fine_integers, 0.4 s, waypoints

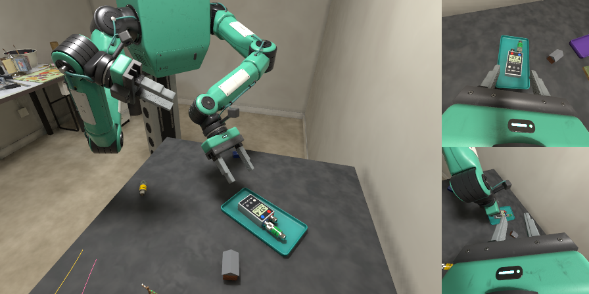R 580 -327 327, 66 62 -42, 64 -17 75, 38. L 699 -195 116, 76 1 -65, 1 -100 0, 67. Camera 1036 -575 538, -62 56 -56, 66 75 1
57971,-32650,32650,16639,19363,16133,3806,69938,-19483,11614,-28452,-117,-13115,6667

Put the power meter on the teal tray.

57991,-32661,32636,16623,19351,16128,3806,68478,-19505,14515,-28443,-143,-13064,6667
